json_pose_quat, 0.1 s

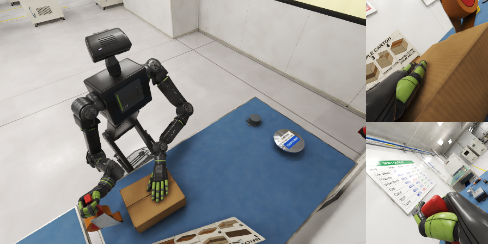R 450 -484 1121, 88 -47 7, -47 -84 25, 0, tips 49 67 95, 19 34 75, 5 32 75, -8 27 74, -19 28 73. L 447 -191 850, 26 -30 -92, -61 68 -40, 30, tips 55 -104 74, 27 -144 96, 5 -155 100, -18 -146 96, -40 -123 85. Base. Camera 844 -395 1851, -45 49 -75, 76 65 -3
{"right": {"position": [0.450, -0.484, 1.121], "rotation": [0.267, 0.677, -0.081, 0.681], "gripper": 0.000, "thumb": [0.049, 0.067, 0.095], "index": [0.019, 0.034, 0.075], "middle": [0.005, 0.032, 0.075], "ring": [-0.008, 0.027, 0.074], "little": [-0.019, 0.028, 0.073]}, "left": {"position": [0.447, -0.191, 0.850], "rotation": [0.069, -0.350, 0.914, -0.192], "gripper": 0.030, "thumb": [0.055, -0.104, 0.074], "index": [0.027, -0.144, 0.096], "middle": [0.005, -0.155, 0.100], "ring": [-0.018, -0.146, 0.096], "little": [-0.040, -0.123, 0.085]}, "base": [0.000, 0.000, 0.000]}

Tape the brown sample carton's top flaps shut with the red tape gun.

{"right": {"position": [0.451, -0.483, 1.121], "rotation": [0.267, 0.679, -0.081, 0.679], "thumb": [0.046, 0.075, 0.089], "index": [0.020, 0.034, 0.073], "middle": [0.005, 0.032, 0.072], "ring": [-0.009, 0.028, 0.071], "little": [-0.018, 0.027, 0.070]}, "left": {"position": [0.447, -0.188, 0.844], "rotation": [0.066, -0.352, 0.916, -0.179], "gripper": 0.029, "thumb": [0.059, -0.101, 0.076], "index": [0.026, -0.140, 0.100], "middle": [0.004, -0.151, 0.104], "ring": [-0.018, -0.144, 0.099], "little": [-0.041, -0.123, 0.084]}}
